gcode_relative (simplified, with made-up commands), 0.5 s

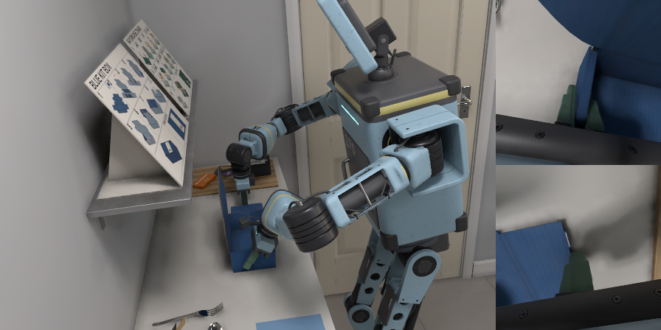R 426 -281 889, 1 -11 -99, -3 -99 11, 0. L 450 100 897, 56 -1 -83, -2 -100 0, 9. Base. Camera 456 1231 1759, -3 -90 -43, -99 9 -11

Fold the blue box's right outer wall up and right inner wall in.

T1 G91 G1 X0.2 Y14.5 Z35.9
T2 G91 G1 X0.0 Y0.0 Z0.0 A0.0 B0.0 C0.0 S6.7
